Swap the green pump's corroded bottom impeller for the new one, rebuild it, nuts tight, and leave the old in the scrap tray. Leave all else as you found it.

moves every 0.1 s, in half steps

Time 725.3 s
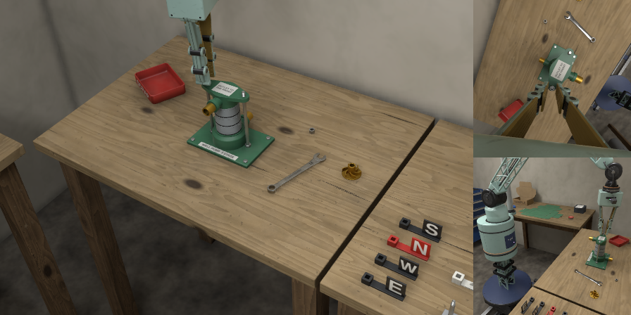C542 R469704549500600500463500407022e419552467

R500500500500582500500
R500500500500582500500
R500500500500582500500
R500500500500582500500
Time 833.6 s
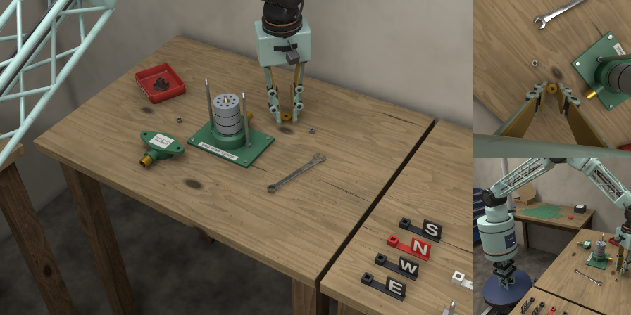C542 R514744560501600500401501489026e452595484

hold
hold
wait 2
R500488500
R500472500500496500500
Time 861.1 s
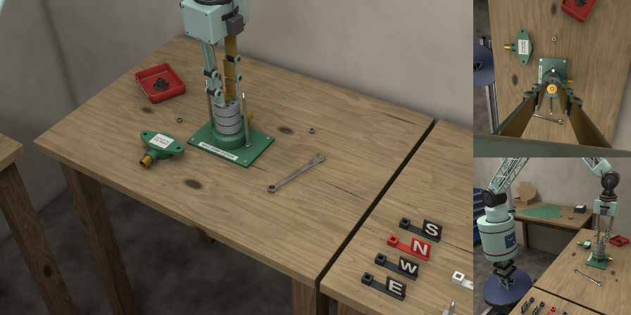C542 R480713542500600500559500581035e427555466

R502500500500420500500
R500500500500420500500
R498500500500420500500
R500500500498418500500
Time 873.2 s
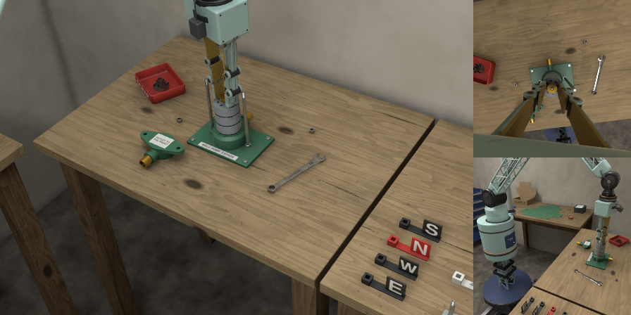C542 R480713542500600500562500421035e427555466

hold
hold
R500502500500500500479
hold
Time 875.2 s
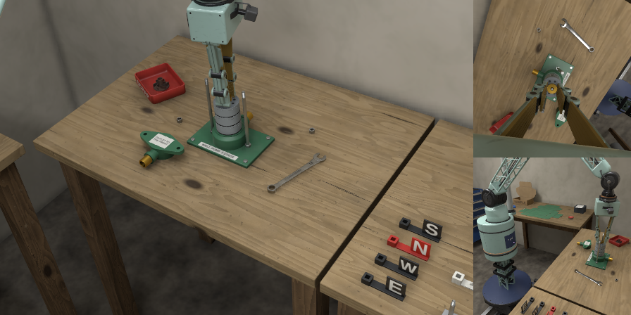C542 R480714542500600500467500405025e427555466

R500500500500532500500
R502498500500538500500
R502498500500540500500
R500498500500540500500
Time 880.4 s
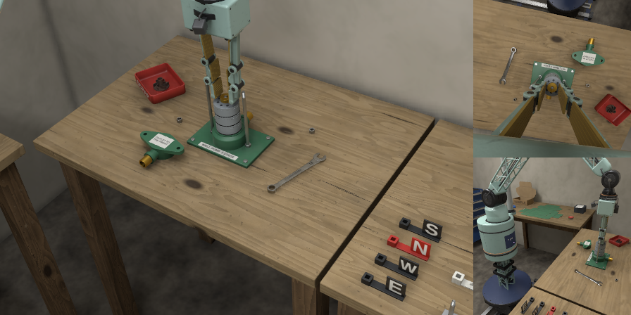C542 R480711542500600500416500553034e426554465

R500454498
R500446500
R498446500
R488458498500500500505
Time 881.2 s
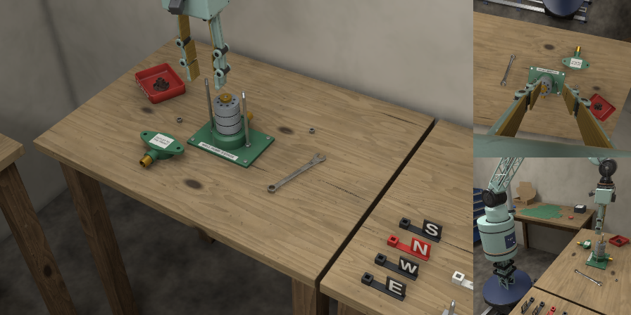C542 R468700540501600500416501554063e418546460

R432532489
R434536491500502502533
R438540490
R442544492500502502532
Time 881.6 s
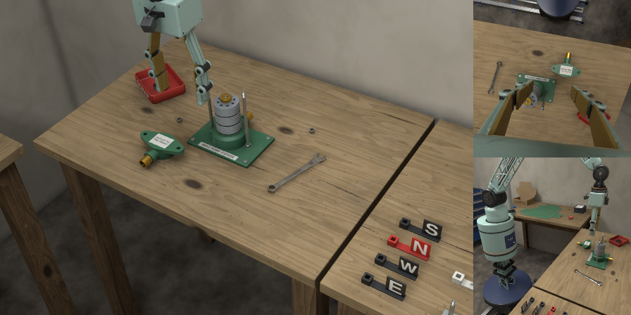C542 R455708539501600500417501556106e412544461

R444548492
R447552493500500502532
R451556495500502502500
R459560494500502502518
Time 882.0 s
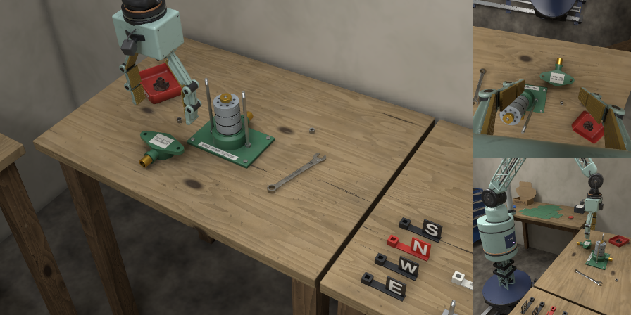C542 R443720537501600500418501557147e408546466

R467564494
R477558495500502502500
R488544498
R496524499
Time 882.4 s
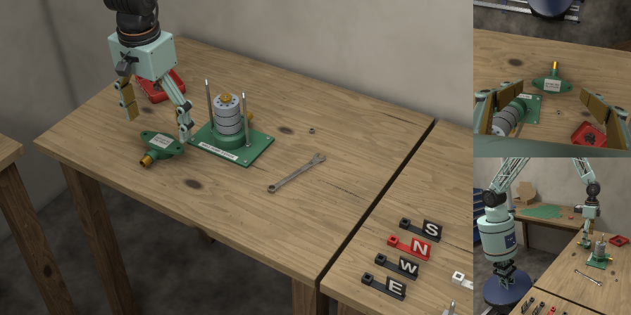C542 R439731537500600500418500558150e409552472

hold
hold
hold
hold
R500502500
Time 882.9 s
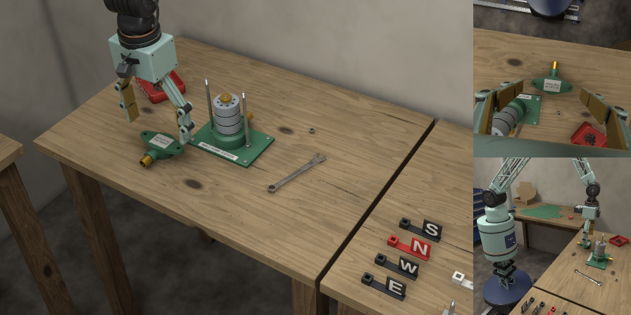C542 R439731537500600500418500558150e409552473

hold
hold
hold
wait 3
R500502500
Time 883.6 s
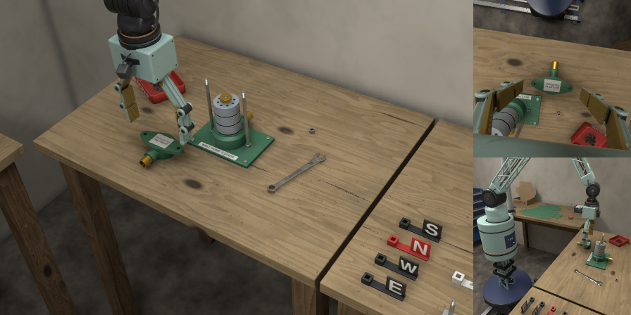C542 R439732537500600500418500558150e409552473

hold
hold
hold
R500512500
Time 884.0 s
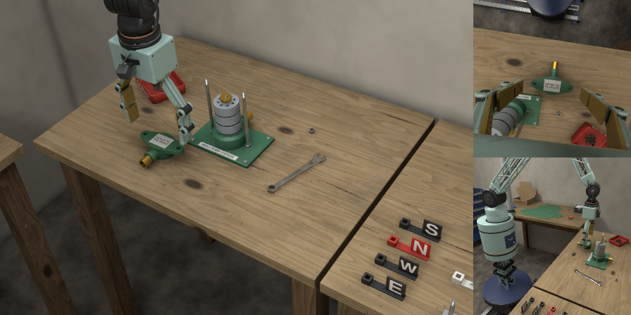C542 R439732537500600500418500558150e409552473

R500524500
R500536500
R500540500500498500500
R500536500
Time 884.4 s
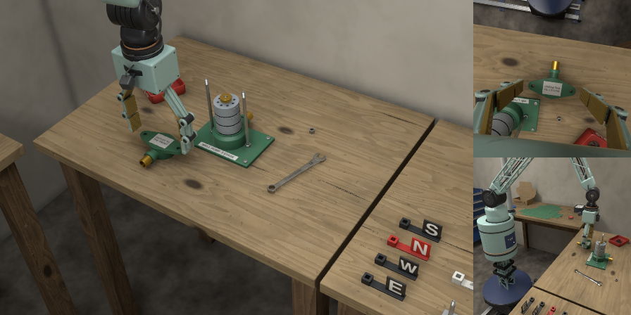C542 R439740537500600500418500557150e411557477

R500524500
R498510498
hold
R500500500
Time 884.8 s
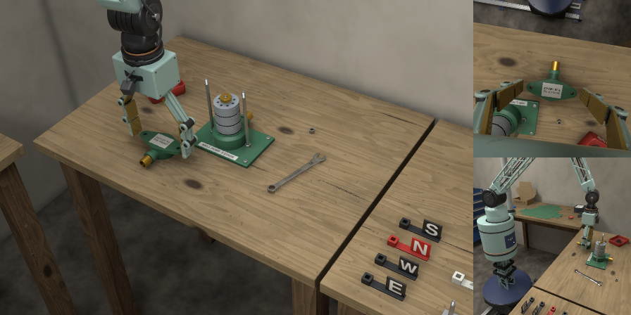C542 R439742537500600500418500557150e412558478

R500500500500500500466
hold
hold
hold
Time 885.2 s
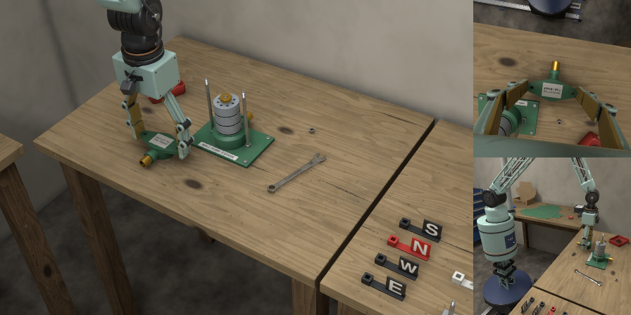C542 R439742537500600500418500557129e412558478

hold
hold
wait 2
R500488500
R502474500
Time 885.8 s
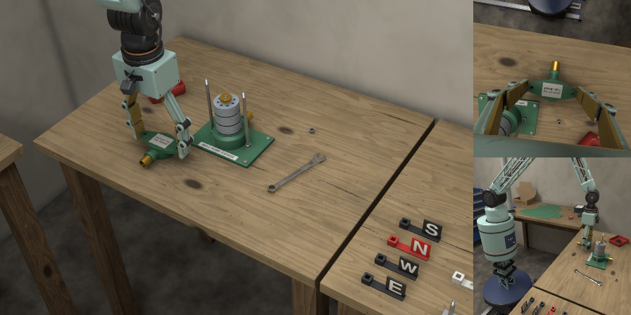C542 R439741537500600500418500557128e411558478

R502448500
R504426501
R510408503
R519402503
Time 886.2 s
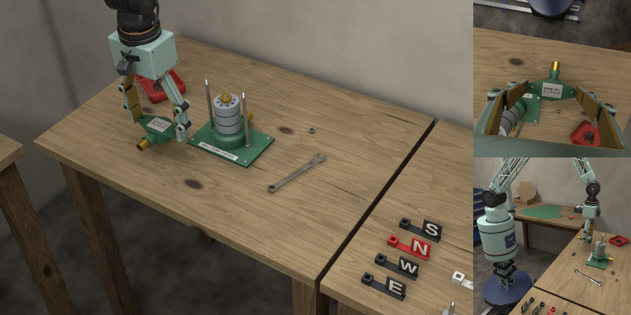C542 R440727537500600501418500557128e408550470

R529402504
R537404505
R551412507500502500500
R564420509
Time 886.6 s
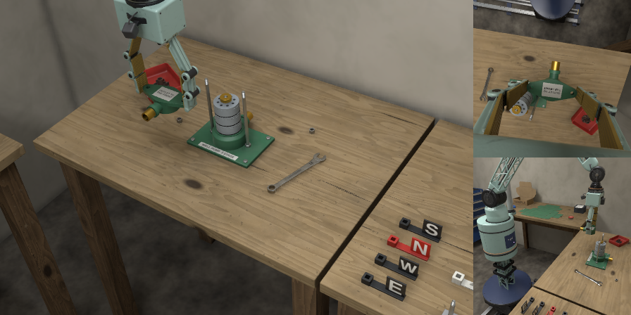C542 R448707538500600500418500557128e408542460

R578436511
R587452514
R595478515
R595498513
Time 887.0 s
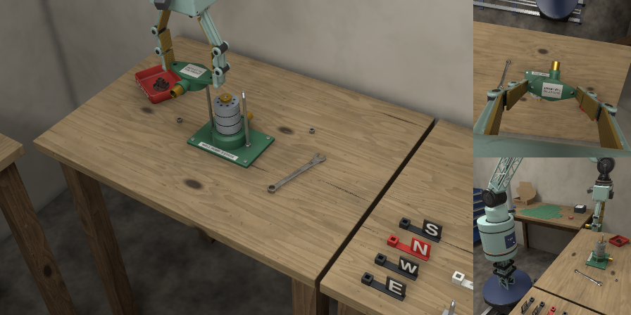C542 R466696540499600500418499557128e416544458

R578524511
R558538508
R531540504
R512530500
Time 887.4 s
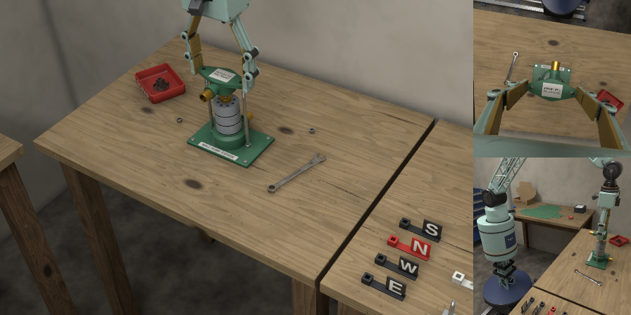C542 R479703542499600500418499558128e425551462

R500514500
hold
hold
hold
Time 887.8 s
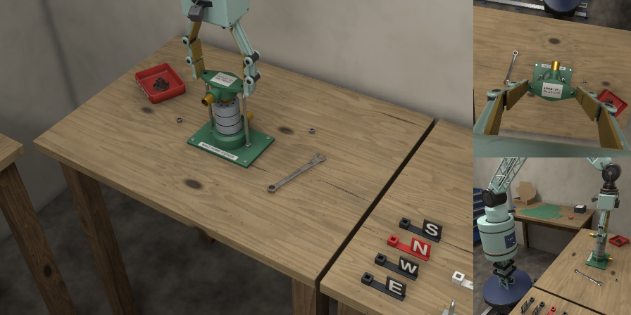C542 R480705542500600500418500558128e425551463

hold
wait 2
R500500500
R500504498
R500506498
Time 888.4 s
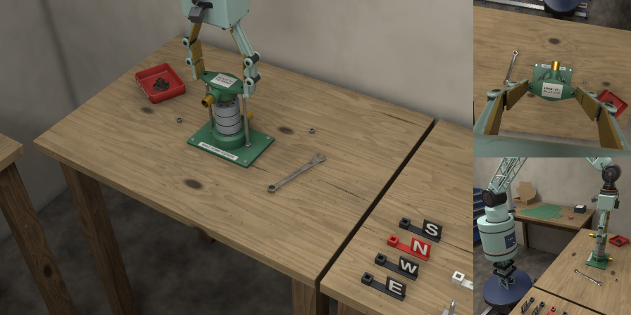C542 R480705542500600500418500558128e425551463

R500508500
R500508500
R500508500
R500508500
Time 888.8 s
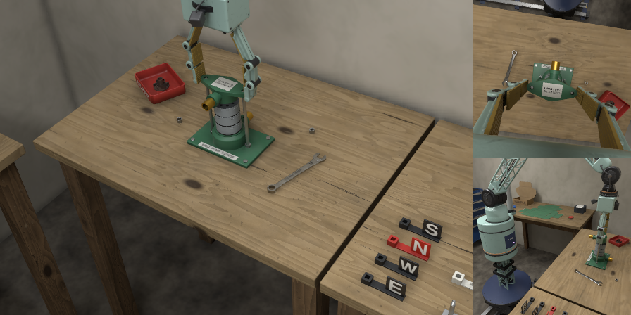C542 R480708542500600500418500558128e425552464

R500508500
R500510500
R500508500
R500510500
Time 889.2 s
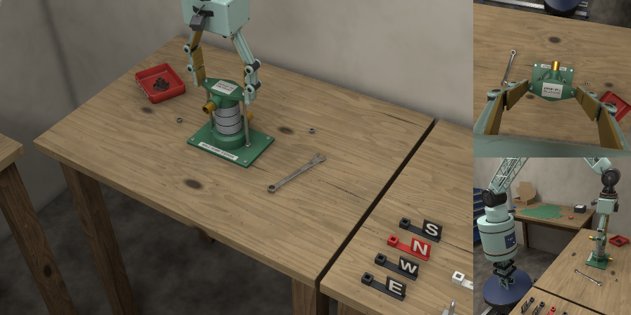C542 R480710542500600500418500558128e426553464

R500510500
R500506500
hold
hold
R500498500
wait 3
R500500500500500500521
hold
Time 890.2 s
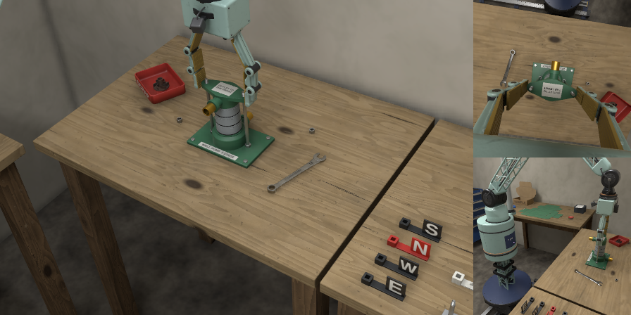C542 R480711542500600500418500558128e426554465

hold
hold
hold
hold
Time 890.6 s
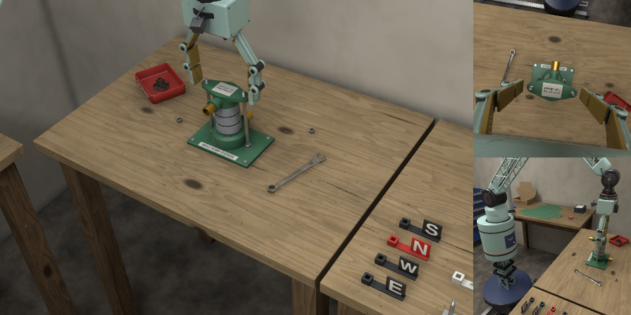C542 R480711542500600500418500558149e426554465

R500496500500498500500
R500486500500492500500
R494470503500484500488
R487446508500470500500
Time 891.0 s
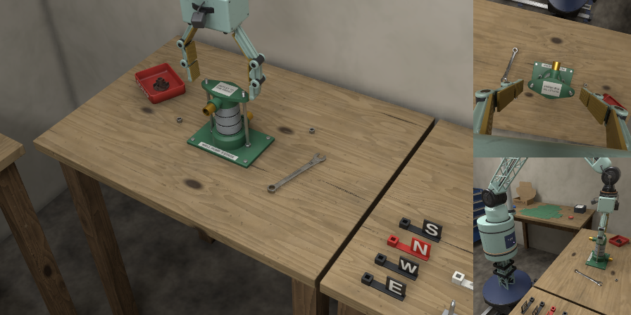C542 R479706542500600500413500550149e425553464

R476432515500460500469
R457436528498456500500
R441462541498456500460
R430494550498454500473
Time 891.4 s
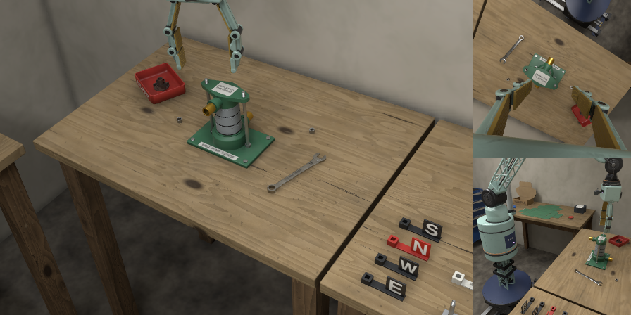C542 R469695549501600500402501519103e418548463

R426520551500450500466
R430546550500450502500
R437560543500450502467
R447574538500450502500
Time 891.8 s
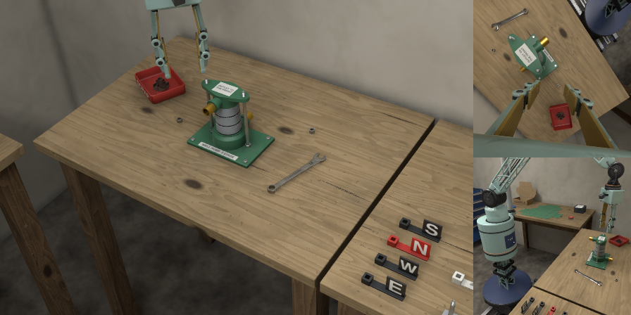C542 R455706559501600499402500481061e412553472

R454582531502450502500
R465588523502450502500
R474590518502452502478
R482588513502454502500
